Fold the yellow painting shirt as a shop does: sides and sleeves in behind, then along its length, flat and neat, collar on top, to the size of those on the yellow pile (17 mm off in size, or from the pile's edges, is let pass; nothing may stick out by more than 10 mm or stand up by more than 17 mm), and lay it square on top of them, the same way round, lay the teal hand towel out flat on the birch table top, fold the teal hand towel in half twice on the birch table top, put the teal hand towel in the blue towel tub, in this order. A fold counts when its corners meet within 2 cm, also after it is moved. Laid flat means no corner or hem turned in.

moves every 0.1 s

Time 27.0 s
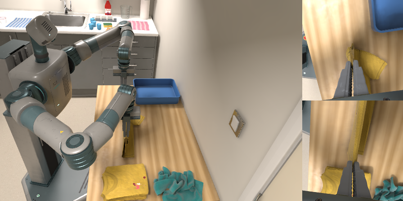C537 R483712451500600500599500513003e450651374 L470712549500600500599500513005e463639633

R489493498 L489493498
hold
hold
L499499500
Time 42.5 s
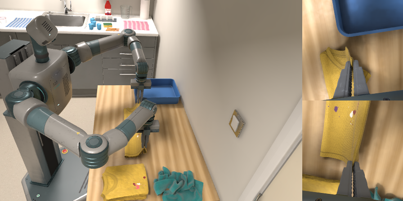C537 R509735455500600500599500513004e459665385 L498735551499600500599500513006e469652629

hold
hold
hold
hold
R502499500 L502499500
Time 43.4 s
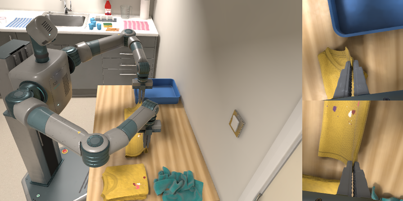C537 R511735455500600500599500513004e460665387 L501735552500600500599500513006e470652629

R508497501 L508497501
L505498501
hold
hold
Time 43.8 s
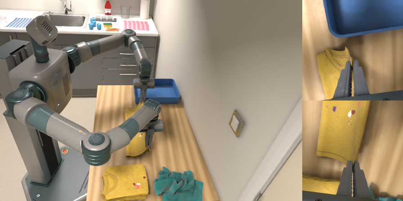C537 R514734455500600500599500513004e461665388 L503734552500600500599500513006e470652628

hold
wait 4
R499505499 L498505499
R499511499 L497511499
R499516499 L497516499
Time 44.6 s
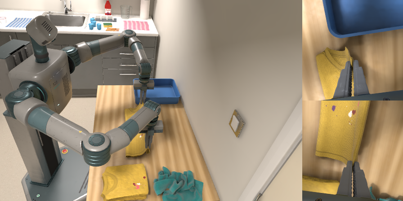C537 R514737455500600500599500513004e461665388 L503737552500600501599500513006e470653628

R500517500 L499516500
R503517500 L503517500
R506518501 L507517501
R511517502 L511517501
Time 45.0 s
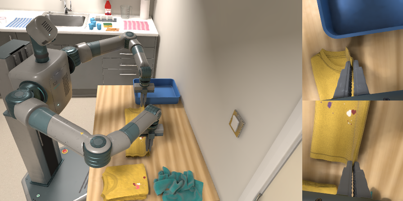C537 R515743455500600500599500513004e461669389 L505743552500600500599500514006e471656628

R514517502 L513516502
R513515502 L513515502e506506493
R511513501 L512513502
R510511501 L510511501
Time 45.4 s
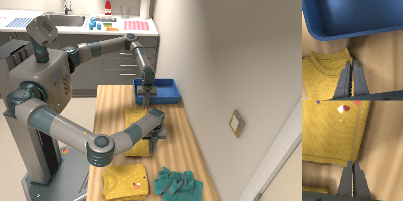C537 R520749456500600500599500513004e463672393 L509749553499600500599500513006e473658626

R508509501 L508509501
R505506500 L505505501
L502502500
R500500499
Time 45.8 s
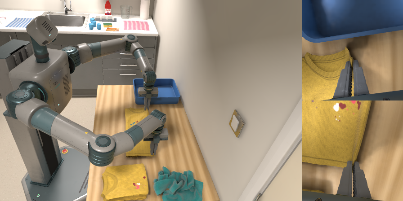C537 R522751456500600500599500513004e464674394 L511751553500600500599500513006e473660625

hold
hold
R501499500500500500510 L501499500500500500510
R502499500500500500518 L502499500500500500516
R503498500 L503498500
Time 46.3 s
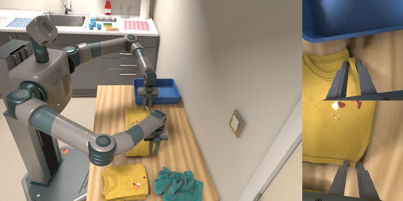C537 R523751456500600500599500513022e464674395 L512751553500600500599500513022e473660625

R503498501500500500517 L503498500500500500517
R504497501 L504497500
R505497501500500500517 L505497500500500499517
R505497500 L505497500
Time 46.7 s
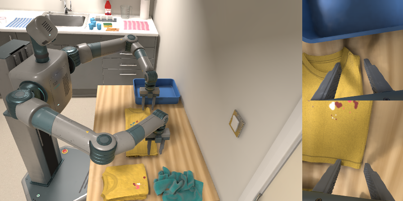C537 R525750457500600500599500513056e465674396 L514750553500600500599500513056e474660624

R504497500 L504496500
R502495500 L502495500
R500493500 L501492500
R499487500 L499487499
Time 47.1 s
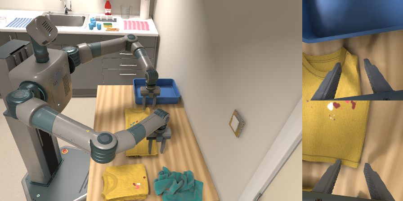C537 R526749457500600500599500513056e465673397 L515749553500600500599500513056e474659624

R497481501 L499480498
R496471502 L498471496
R495466502 L498466495
R496473502 L498473495
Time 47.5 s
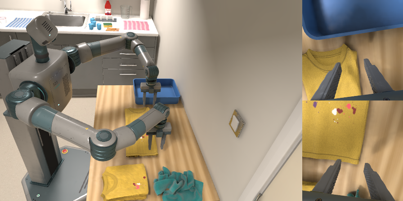C537 R525739458500600500599500513056e465668397 L515739552501600500599499513056e473655625

R497485501
L499495499
hold
hold
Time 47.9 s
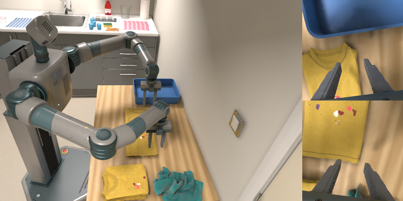C537 R525737458500600500599500513056e465667397 L515737552500600500599500513056e473654625

hold
R488498502501506498500e497498492 L499498495499507502500e504499495
R478498504502513497500e493498485 L500498491498514503500e506499492
R470498506503518496500 L500497487497518504500e508499489
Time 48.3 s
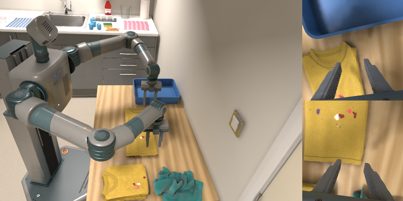C537 R520737459502600501600498504056e464666394 L515737550498600499600502504056e474653624

R468497508504520496497 L500497486497519504497
R469497510504520496500 L500498486497520504500
R470498510504519496500 L500498486497520504500
R471498511503519496500 L500498485497520504500
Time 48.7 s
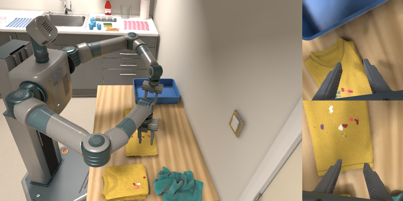C537 R510737463509600504598492480053e461666388 L515737546492600497598507480053e476654620

R473498511503520496500 L501498484497519504500
R474498513503520497500 L501498483497519504500
R475499513504520497500 L500499483497520504500
R476499514504519496500 L500498484497520504500
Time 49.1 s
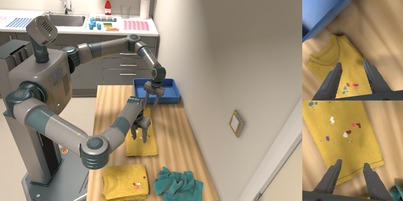C537 R502736467514599504590489457053e460667386 L515736540486599496590511457053e480655615

R478499514503519496497 L500498483496520504497
R480499515503520496500 L500498483497519504497
R482499516503520496500 L500499483497519504500
R484499517504520496500 L501499482497519504500
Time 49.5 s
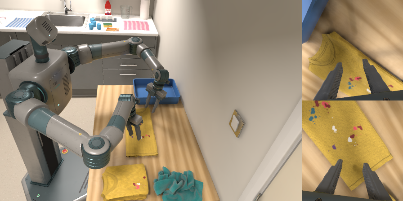C537 R495736473521598504576486437050e461669388 L516736534480598496576513437050e483657608

R486499517504519496500 L501499482497520504500
R487499518504519497500 L500499481496519503500
R488500520504518498500e509504517 L500500481496518502500e510504479
R489501521504517499500 L500501480495517501500e508503481
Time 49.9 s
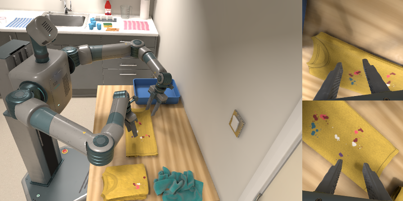C537 R491736480525597503560487421050e463670393 L516736528475597497559513421050e486659601

R488502521505516499500 L501502479495516501500
R488504522505516499500 L501503478495516501500
R489504523505516499500 L501504477495516501500
R490505524505517499500 L500505477495517501500
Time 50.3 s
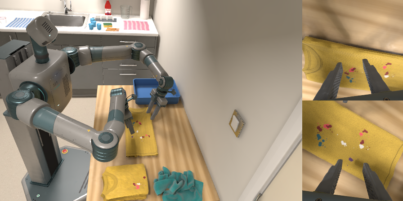C537 R488738487527596504543492410050e466673399 L517738520473596496542508410050e489660595

R491506525505517499500 L500506477495516500500
R491507526505517499500 L500507476495516501500
R492507526505516498500 L500508475495516501500
R492508528505516498500 L500507474495517501500
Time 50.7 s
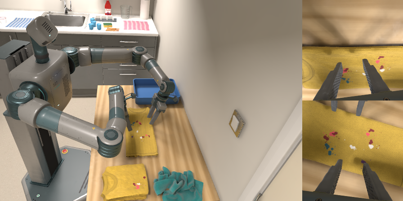C537 R485740497529596504524497403050e469678409 L517740512470595496524503403050e491664587

R493507526505515499500 L500507476495516500500
R495505518503511499500 L499505483497511500500
R497502509
hold
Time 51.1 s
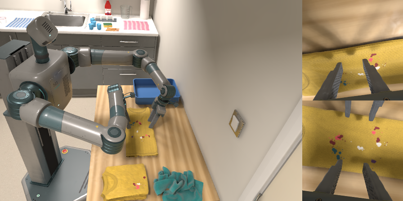C537 R484742503531595503512500401050e471682416 L517742506469595496511500401050e493666581

hold
hold
R499508500 L502507501
R498516500 L504515502
R498520501 L504520502
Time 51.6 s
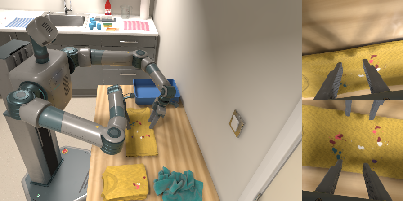C537 R484745503531595503512500401050e471684417 L518744507469595496512500401050e493668580

R498519500 L503519502
R498516500 L501516501
R499514500 L500514500
R499511500e498505498 L499512500
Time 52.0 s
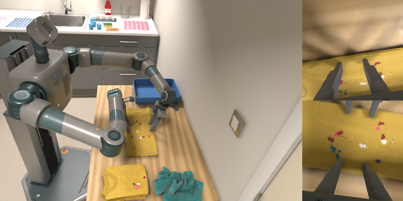C537 R484751503531595503512499401050e470688417 L519751507469595496512500401050e493671579

R499509500 L499509500
R499505499 L499505500
hold
R499502499
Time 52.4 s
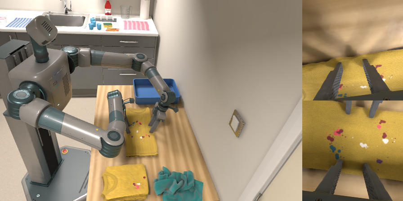C537 R484753503531595503512500401050e470689417 L519753507470595496512500401049e492672579

hold
hold
R499502501500500500494 L499501501500500500495
R498502502500500500490 L499501502500500500490
R498502503 L499501503
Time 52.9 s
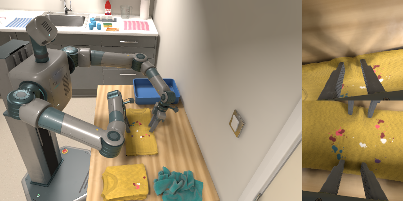C537 R484753503531595504512500401040e470689417 L519753507470595496512500401040e492673579

R498502503500500501494 L498501504500500500495
R498502504 L498501504
R498502504500500500495 L498501504500500500494
R498502504 L498501504
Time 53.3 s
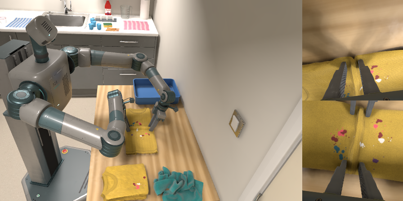C537 R484753505531595504512500401029e470689418 L518753509470595496511500401029e492673580

R498502504500499500495 L498501504500500500496
R498502504 L498501504
R498502504500500501494 L498501504500500500494
R498502504 L498501504
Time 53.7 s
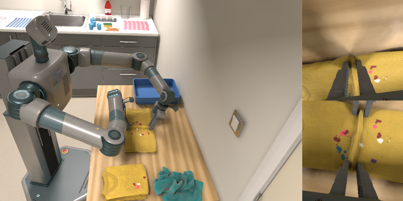C537 R484753506531595504512500401019e470689419 L518753510470595496511500401019e492672582

R498502504500500500495 L498501504500499500496
R498502504 L498501505
R498502503500500500495 L498501505500500500494
R498502504 L498501505
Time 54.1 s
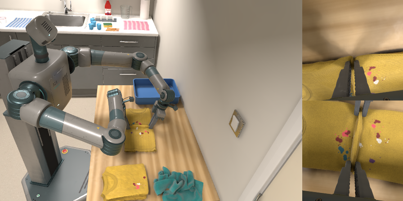C537 R483753507531595504512500401010e470689420 L518753511470595496512500401009e492672583

R499502504 L498501504
hold
hold
L499501501
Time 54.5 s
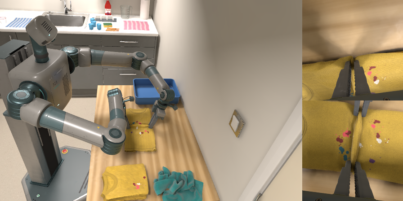C537 R483753508531595504512500401010e471689421 L518753512470595496512499401009e491672584

R498502501500500500495 L499501501500500500495
R498502501500500500495
R498502501
hold
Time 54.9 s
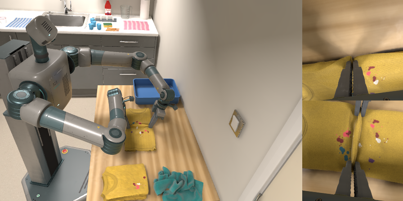C537 R483753508531595503511500401007e471689422 L518753512470595496511499401004e491672584

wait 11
R498497504 L498496504
R497492508 L498491508
R497487510 L497486510
R497484511 L497483511
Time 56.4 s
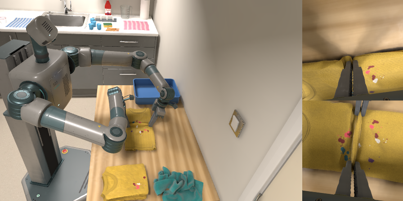C537 R483751510531595504512500401007e471689424 L518751514470595496512499401004e491671587

R497483510 L497483510
R497485509 L497485509
R498490506 L498490506501500501500
hold
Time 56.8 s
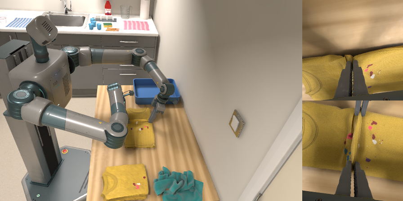C537 R483746514531595503512500401007e472686427 L517746518470595496512499401004e490669590

hold
hold
R499493500 L499493500e500494499
R498488500 L499488500
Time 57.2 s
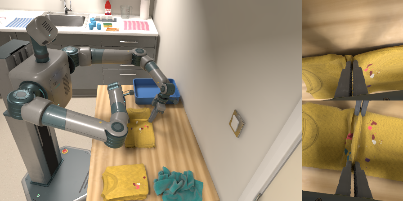C537 R483746514531595503512500401007e473685428 L517746518469595497512500401004e490668590

R498484500 L499484500
R498485499 L498485499
R499489499 L499489499
L499493499
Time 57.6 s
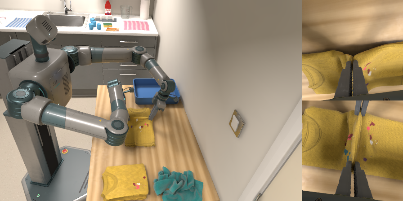C537 R483741514531595504512500401007e473682428 L517741518469595497512500401004e490665590

L499497499
hold
R499499499
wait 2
L499500501500500499510
L499501502500500499522
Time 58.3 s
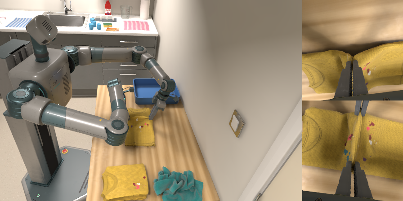C537 R483740514531595504512500401007e473682428 L517741518469595497511500401004e490664590

L499504504
L500506504500500500532
L500508504
L500509503500500500538
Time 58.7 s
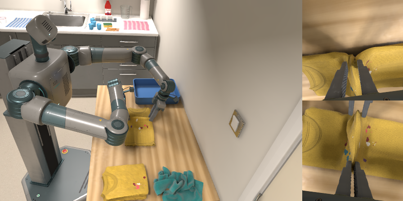C537 R483741514531595504512500401007e473682428 L518743520470595497511500401039e490666591

L500510501
L499510500
L499507500
hold
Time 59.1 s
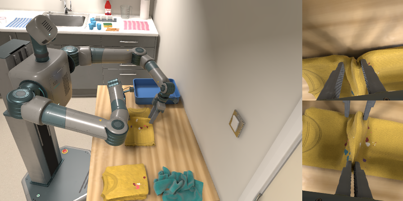C537 R483741514531595504512500401007e473682428 L518746520469595496511500401042e490668591

hold
L499499499
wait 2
L499499499500500500492
L499499498500500500484
hold
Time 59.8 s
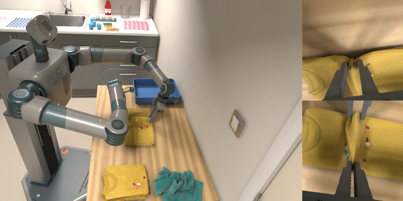C537 R483741514531595504512500401007e473682428 L518746520470595496511500401026e490668591

L499499498500500500492
L499499498
L499498498500500500491
L499498498500500500491
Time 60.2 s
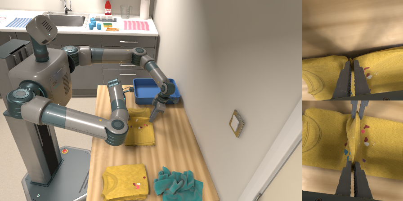C537 R483741514531595504512500401007e473682428 L518746519469595496511500401008e490668591

L499499498500500500495
L499499499
hold
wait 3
R499497500 L499492500
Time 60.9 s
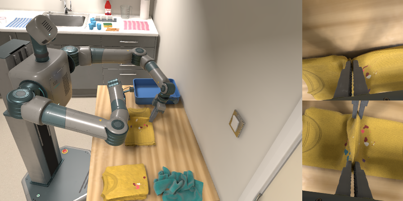C537 R483741514531595504512500401007e473682428 L518746519469595496511500401005e490668590

R499495501 L499486500
R498493502 L499481500
R498491503 L498480501
R498490504 L498479501
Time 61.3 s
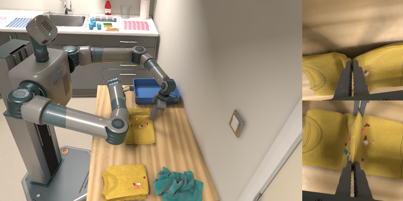C537 R482739515531595504512500401007e473681429 L518741520469595496511500401005e490665591

R498488505 L498478502
R498486508 L498477505
R498483511 L498477509
R496480516e504485515 L497477514
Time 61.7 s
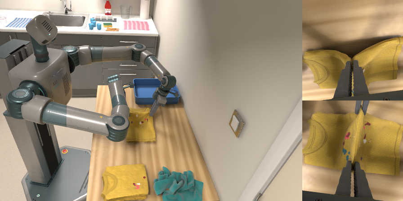C537 R482734517531595504512500401007e474678432 L518734521469595496512500401005e489662593

R495477520e504474520 L495476519e493486515
R495475522e504464523 L495475523
R495473524 L495474525
R495473523 L494475524
